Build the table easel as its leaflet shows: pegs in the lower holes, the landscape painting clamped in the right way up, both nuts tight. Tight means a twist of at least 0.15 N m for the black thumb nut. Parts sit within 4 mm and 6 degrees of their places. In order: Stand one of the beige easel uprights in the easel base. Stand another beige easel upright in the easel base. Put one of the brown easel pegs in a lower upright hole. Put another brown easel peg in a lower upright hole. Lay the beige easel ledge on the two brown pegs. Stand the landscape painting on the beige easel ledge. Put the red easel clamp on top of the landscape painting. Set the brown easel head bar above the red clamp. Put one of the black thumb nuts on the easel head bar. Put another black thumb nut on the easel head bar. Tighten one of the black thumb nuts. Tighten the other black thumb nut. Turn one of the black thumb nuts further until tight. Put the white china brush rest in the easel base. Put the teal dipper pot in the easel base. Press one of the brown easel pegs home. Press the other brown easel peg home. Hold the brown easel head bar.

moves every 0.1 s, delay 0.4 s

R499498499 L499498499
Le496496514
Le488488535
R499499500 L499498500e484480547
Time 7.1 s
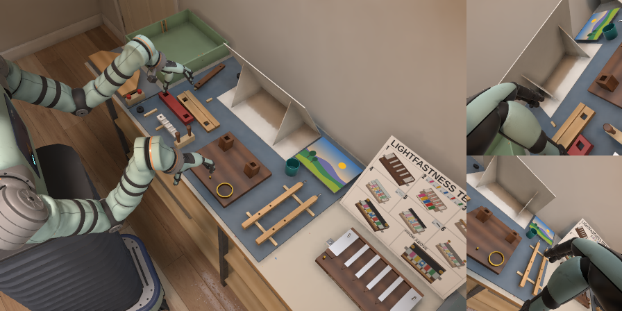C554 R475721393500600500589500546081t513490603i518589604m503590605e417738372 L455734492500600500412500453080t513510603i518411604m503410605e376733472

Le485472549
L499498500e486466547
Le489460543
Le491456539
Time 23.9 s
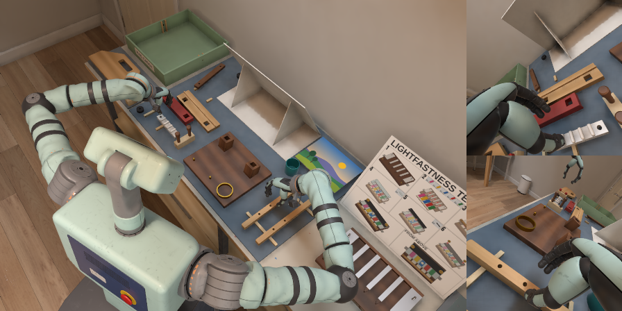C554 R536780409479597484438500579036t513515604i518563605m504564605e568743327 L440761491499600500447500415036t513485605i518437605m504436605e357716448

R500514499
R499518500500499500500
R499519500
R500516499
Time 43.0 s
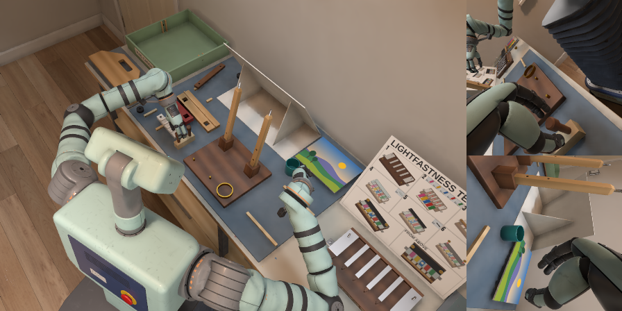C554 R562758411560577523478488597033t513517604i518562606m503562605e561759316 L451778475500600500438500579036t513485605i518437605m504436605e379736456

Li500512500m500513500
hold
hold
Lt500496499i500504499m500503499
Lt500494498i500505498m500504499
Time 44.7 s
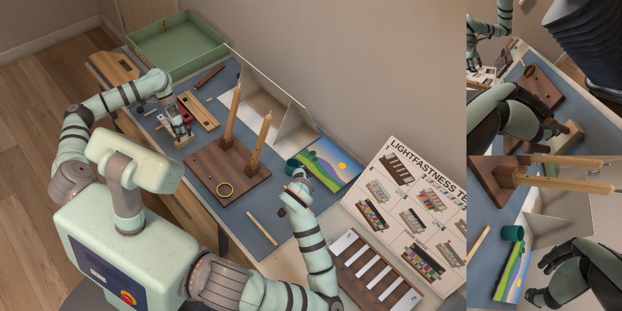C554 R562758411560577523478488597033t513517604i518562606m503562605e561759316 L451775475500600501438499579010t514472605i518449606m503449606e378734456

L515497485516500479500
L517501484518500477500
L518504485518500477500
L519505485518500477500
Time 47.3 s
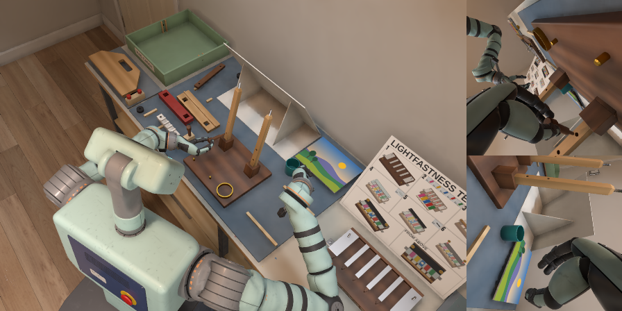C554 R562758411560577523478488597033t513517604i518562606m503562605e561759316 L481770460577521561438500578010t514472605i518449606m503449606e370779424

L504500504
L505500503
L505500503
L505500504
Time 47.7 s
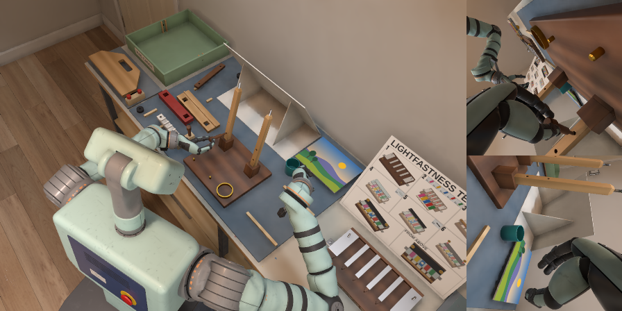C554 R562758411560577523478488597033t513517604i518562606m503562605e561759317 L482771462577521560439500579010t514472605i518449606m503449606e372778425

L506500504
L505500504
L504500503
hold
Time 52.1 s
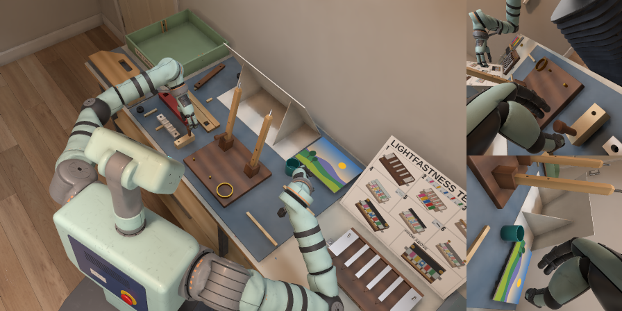C554 R562758411560577523478488597033t513517604i518562606m503562605e561759316 L461776483500600500438500579036t513485605i518436606m503436605e392733458

hold
hold
Lt501486500i500513500m500513500
Li500512500
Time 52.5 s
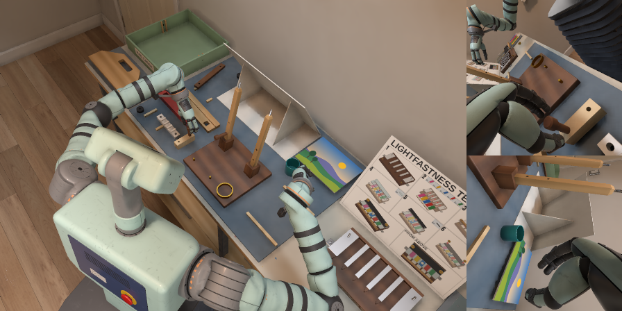C554 R562758411560577523478488597033t513517604i518562606m503562605e561759316 L461778483500600500438500579036t513485605i518436606m503436605e392735458

Li500511500m500511500
hold
Lt500497499i500503499m500503499
Lt500495499i499505499m501504499
Lt500493498i499506498m501505499
Lt500491497i499506497m501506498
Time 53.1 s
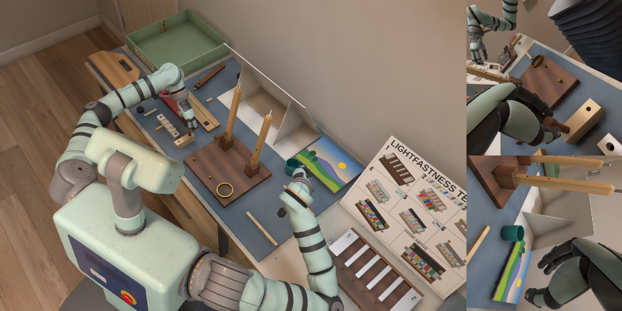C554 R562758411560577523478488597033t513517604i518562606m503562605e561759316 L461778483500600500438500579013t514474605i518448606m503448606e392735458

Lt500489496i500506497
Lt500487495
Lt500486495m499505497
hold
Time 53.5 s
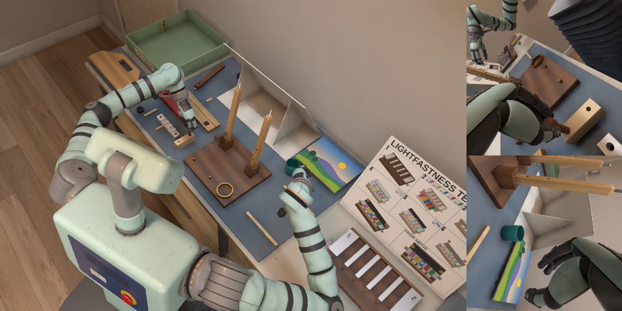C554 R562758411560577523478488597033t513517604i518562606m503562605e561759316 L461778483500600500438500579011t514474605i517450605m504450606e392735458

L499498499
L499492499
L500484499
L500475497501500500500
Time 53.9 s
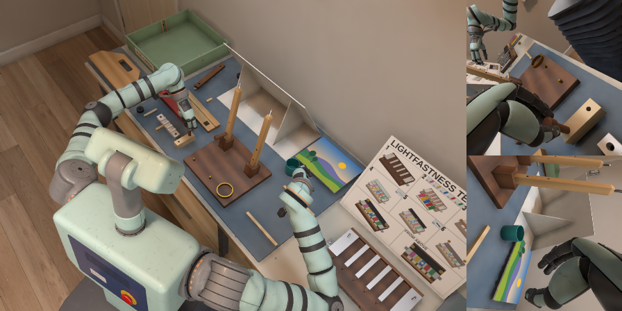C554 R562758411560577523478488597033t513517604i518562606m503562605e561759316 L461778483500600500438500579010t514473604i518450605m503450605e392735458

L501470494503501499500
L504477484508505497500
L507487474513509494500
L509495465517512493500
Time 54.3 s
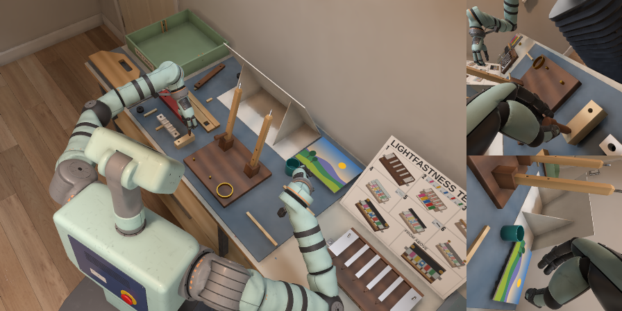C554 R562758411560577523478488597033t513517604i518562606m503562605e561759316 L461773483500600500438500579010t514472604i518450605m502450605e392732459

L511500461520514492500
L514502461522515491500
L517502462522515491500
L519503464521515491500
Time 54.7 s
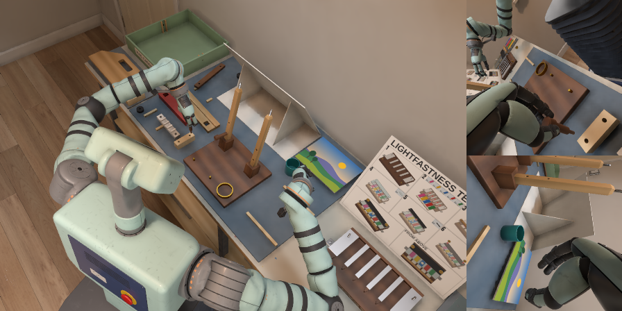C554 R562758411560577523478488597033t513517604i518562606m503562605e561759316 L464765475507599516446490584010t514472604i518450605m502450605e385731458

L522503466521515491500
L524504469521515491500
L527504471522515491500
L528504473522514491500
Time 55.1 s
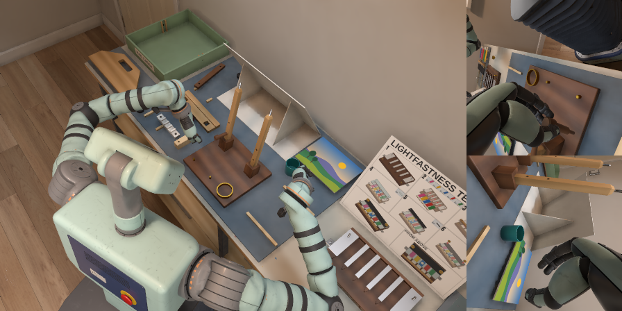C554 R562758411560577523478488597033t513517604i518562606m503562605e561759316 L471766459526586544463467587009t514472604i518450605m502450605e384737457

L529504474522514491500
L529504474522515491500e527526489
L529504475521514492500
L525505478519512493500
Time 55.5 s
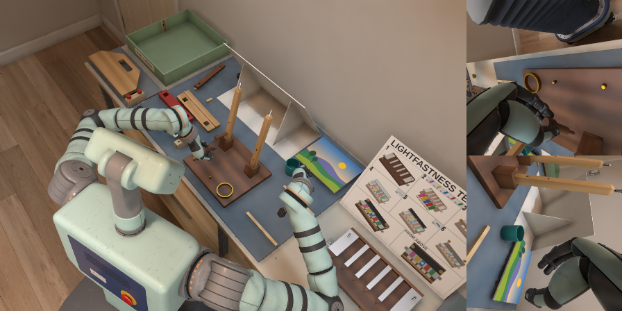C554 R562758411560577523478488597033t513517604i518562606m503562605e561759316 L485768445551560562477440577009t514472604i518450605m502450605e393745455

L521504482516511493500
L514502487512508495500
L507501492507505497500
L503500496
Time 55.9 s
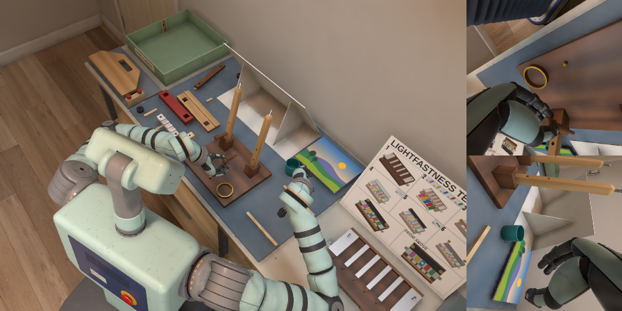C554 R562758411560577523478488597033t513517604i518562606m503562605e561759317 L498769436568535564483423561009t514472604i518450605m502450605e405755450

hold
hold
hold
hold
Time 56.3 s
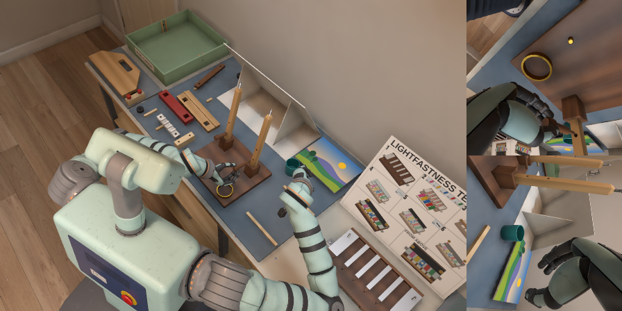C554 R562758411560577523478488597033t513517604i518562606m503562605e561759316 L504770431577521560483415551009t514472604i518450605m502450605e408758448

L498499501
hold
L498499501
hold
hold
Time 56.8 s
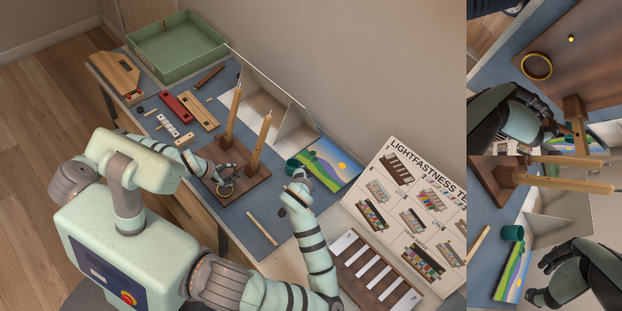C554 R562758411560577523478488597033t513517604i518562606m503562605e561759316 L504770431577521560483415551009t514472604i518450605m502450605e407757448

hold
L500498501500502500500
L502498504499504500500
L503499505499504500500
L504499505499503500500
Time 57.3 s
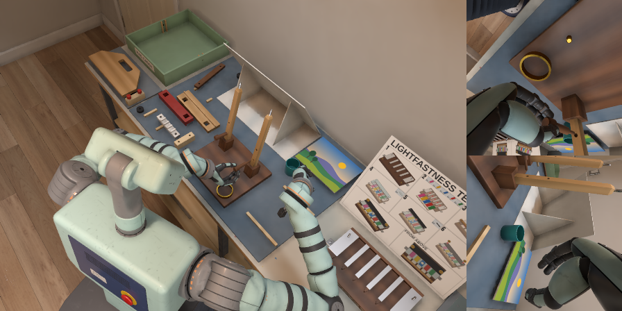C554 R562758411560577523478488597033t513517604i518562606m503562605e561759316 L504770431577521560483415551009t514472604i518450605m502450605e407757448

L505499505
L505500505
L506501505
L506501505
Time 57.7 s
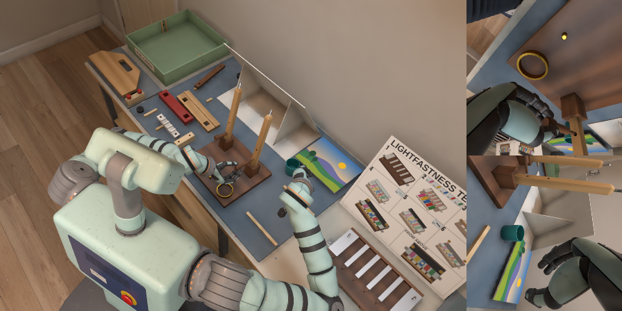C554 R562758411560577523478488597033t513517604i518562606m503562605e561759316 L505771433580522556486416553009t514472604i518450605m502450605e406756450

L506500505
L505500504
hold
hold
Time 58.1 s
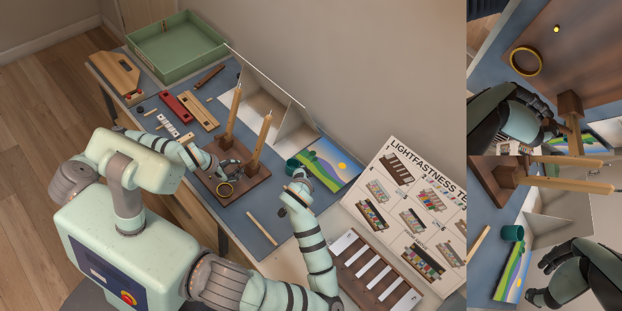C554 R562758411560577523478488597033t513517604i518562606m503562605e561759316 L509771436580522556487416553009t514472604i518450605m502450605e408755450

hold
L500499500
hold
Lt499500500i500500501m501500500
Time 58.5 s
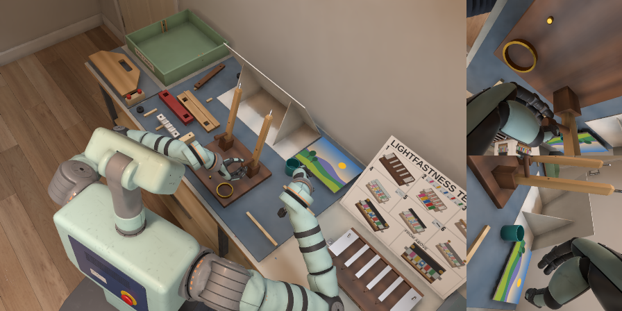C554 R562758411560577523478488597033t513517604i518562606m503562605e561759316 L510772437580522556486416553009t514472604i518450605m502450605e408755449

L499499500t499500500i500501500m500501500
Lt500501500i500499500m500499500
L499498500t500501500m500499500
Lt500501500i500497500m500498500
Lt500502500i500497500m500497500
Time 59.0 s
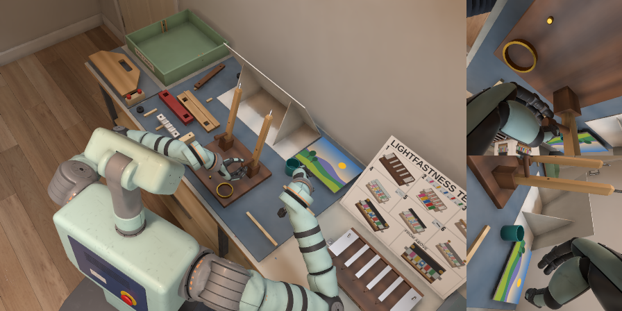C554 R562758411560577523478488597033t513517604i518562606m503562605e561759317 L510772437580522556486416553012t513473604i518449606m503449605e408755449

Lt500509500i500491500m500490500
Lt500514500i500486500m500486500
L496498497t500518500i500482500m501483500
L492497494t500519500i500482500m501483500
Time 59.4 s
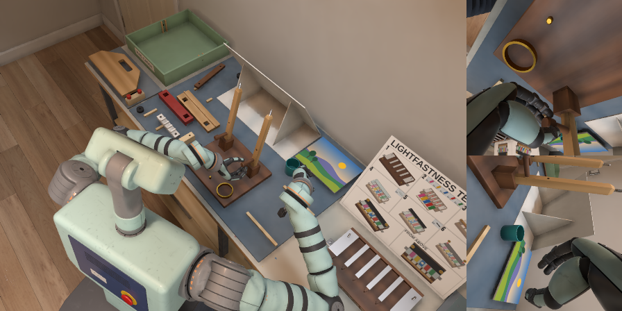C554 R562758411560577523478488597033t513517604i518562606m503562605e561759316 L510772437580522556486416553017t513475604i518446605m502446605e408755450

L484495492500499499500t500519500i500482500m501482500e491505498
L476493491498496498500
L471494498494490496500
L469497511490483493500
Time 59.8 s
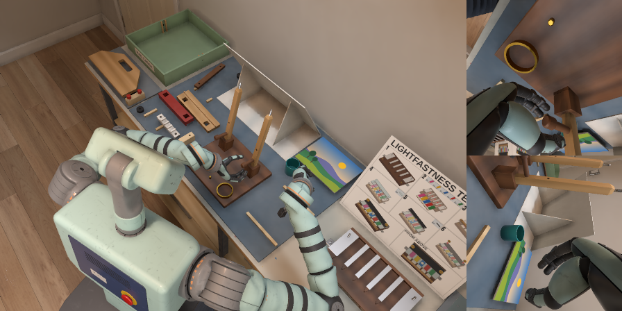C554 R562758411560577523478488597033t513517604i518562606m503562605e561759316 L508771435580522556486416553058t513496605i518425606m503425606e407755450

L469499521487478491500
L469499524486476491500
L469499524486476491500e472513488
L469498523486475490500e473513486
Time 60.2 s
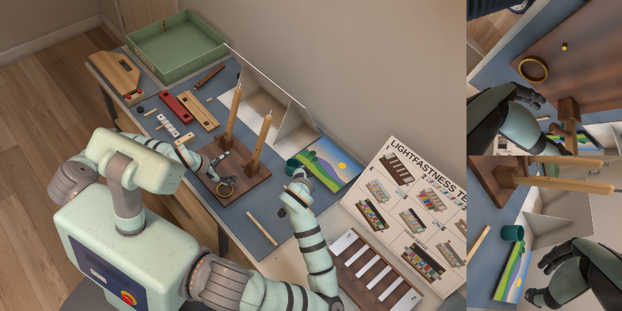C554 R562758411560577523478488597033t513517604i518562606m503562605e561759316 L495770438570523568469425558077t513506604i518416605m503416606e398759448

L470498524486475490500e475510487
L470499524486476491500e478508488
L472500525486476491500e482508489
L476499527486476490500e488508490
